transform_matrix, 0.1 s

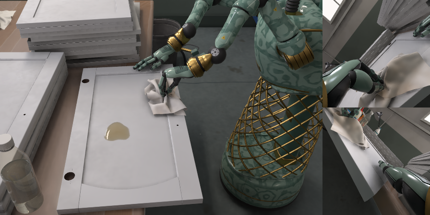R 526 50 -20, 28 15 -95, 84 44 31, 25, tips 47 87 62, 22 120 81, 4 129 85. L 494 254 40, 36 5 -93, -92 -13 -36, 0, tips 11 -32 105, 18 -40 105, 3 -40 106. Camera 504 1092 642, 0 -78 -62, -100 0 0
right matrix: -0.465 0.841 0.278 0.526 0.886 0.441 0.147 0.050 0.001 0.314 -0.949 -0.020; gripper: 0.025; thumb: 0.047 0.087 0.062; index: 0.022 0.120 0.081; middle: 0.004 0.129 0.085
left matrix: 0.144 -0.923 0.357 0.494 -0.990 -0.134 0.053 0.254 -0.001 -0.361 -0.933 0.040; gripper: 0.000; thumb: 0.011 -0.032 0.105; index: 0.018 -0.040 0.105; middle: 0.003 -0.040 0.106

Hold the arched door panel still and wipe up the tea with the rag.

right matrix: -0.464 0.848 0.256 0.525 0.886 0.443 0.138 0.050 0.004 0.290 -0.957 -0.026; gripper: 0.010; index: 0.022 0.118 0.084; middle: 0.004 0.118 0.096
left matrix: 0.148 -0.921 0.360 0.496 -0.989 -0.138 0.054 0.255 0.000 -0.364 -0.931 0.042; thumb: 0.018 -0.069 0.085; index: 0.014 -0.017 0.091; middle: 0.004 -0.027 0.098
